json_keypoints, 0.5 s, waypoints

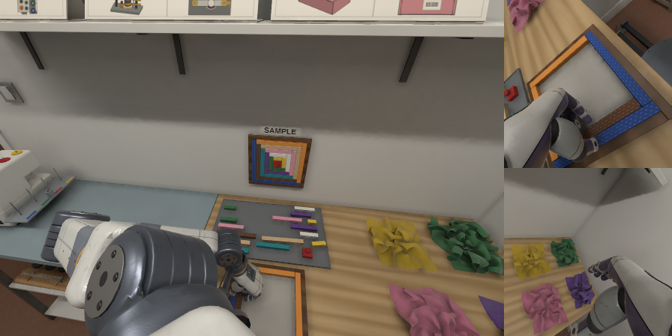R 594 35 522, 0 0 -100, 100 0 0, 96, tips 15 -12 123, 21 106 124, 4 106 125, -13 107 122, -28 104 102. L 226 358 34, -27 22 -94, -72 59 35, 12, tips 15 -28 124, 15 -67 125, 7 -43 74, -10 -40 66, -21 -39 60. Base. Camera 95 75 739, 42 70 -58, 86 -52 0
{"right": {"points": [594.1, 34.7, 642.5, 536.2, 34.7, 522.4, 652.2, 34.7, 522.5], "thumb": [14.9, -12.0, 123.1], "index": [21.1, 105.6, 124.2], "middle": [3.9, 106.3, 125.3], "ring": [-12.6, 106.7, 121.6], "little": [-28.2, 104.4, 102.2]}, "left": {"points": [258.7, 331.8, 146.3, 214.1, 367.7, 39.7, 237.4, 348.6, 28.3], "thumb": [15.1, -27.7, 123.8], "index": [15.0, -66.6, 125.3], "middle": [6.6, -43.2, 73.9], "ring": [-9.7, -40.4, 66.2], "little": [-21.4, -38.7, 59.8]}, "base": [0.0, 0.0, 0.000]}

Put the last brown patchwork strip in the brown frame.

{"right": {"points": [594.6, 34.6, 642.2, 536.7, 34.6, 522.2, 652.7, 34.6, 522.2]}, "left": {"points": [262.3, 338.0, 173.0, 217.3, 372.1, 65.8, 242.5, 354.0, 54.6], "thumb": [15.1, -26.7, 124.8], "index": [15.4, -66.3, 125.1], "middle": [6.6, -43.3, 74.1], "ring": [-9.8, -39.9, 65.6], "little": [-21.2, -38.6, 59.8]}}
